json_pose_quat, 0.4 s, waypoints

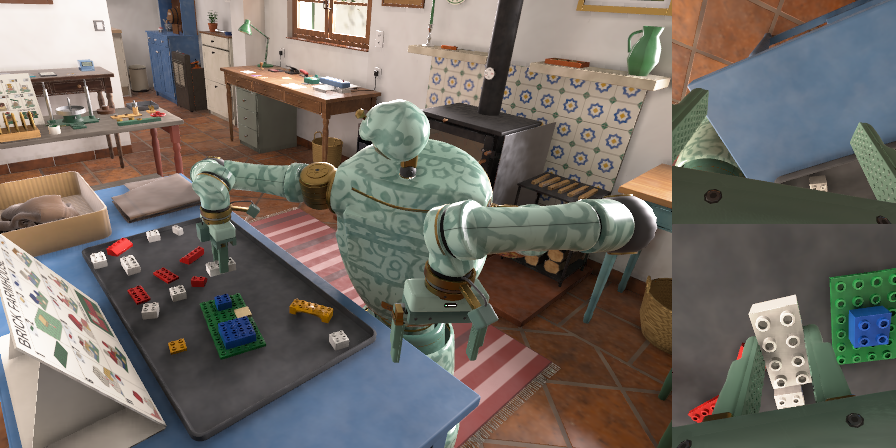R 417 -359 77, 0 0 -100, 51 86 0, 30. L 567 196 182, 1 0 -100, 53 -85 1, 110. Base. Camera 1105 281 664, -80 -39 -46, -46 89 4
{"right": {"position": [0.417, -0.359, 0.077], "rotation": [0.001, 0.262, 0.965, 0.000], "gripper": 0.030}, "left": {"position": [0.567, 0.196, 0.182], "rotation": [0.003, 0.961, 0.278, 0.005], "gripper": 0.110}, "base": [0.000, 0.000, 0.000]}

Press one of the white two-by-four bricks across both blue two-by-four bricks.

{"right": {"position": [0.501, -0.270, 0.073], "rotation": [0.005, 0.293, 0.956, 0.001], "gripper": 0.021}, "left": {"rotation": [0.004, 0.961, 0.278, 0.004]}}
